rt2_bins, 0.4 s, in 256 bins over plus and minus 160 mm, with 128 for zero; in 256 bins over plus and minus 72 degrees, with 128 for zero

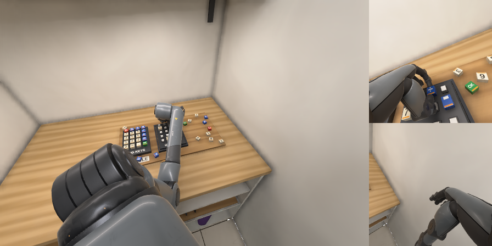R 447 -57 409, 0 1 -100, 100 -1 0, 96, tips 17 -13 122, 29 106 123, 6 107 125, -18 107 121. L 441 609 36, 21 -4 -98, -21 -98 0, 6, tips 16 -30 106, 25 -61 109, 6 -45 63, -14 -43 57. Base. Head 50 42. Camera 102 60 607, 48 57 -66, 76 -65 0

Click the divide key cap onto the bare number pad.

0 125 124 128 128 128 128 0 128 128 128 128 128 128 128 128 128 128 128 128 128 128 124 128 128 128 255 128 128 128 128 128 128 128 128 128 128 128 128 128 128 128 128 128
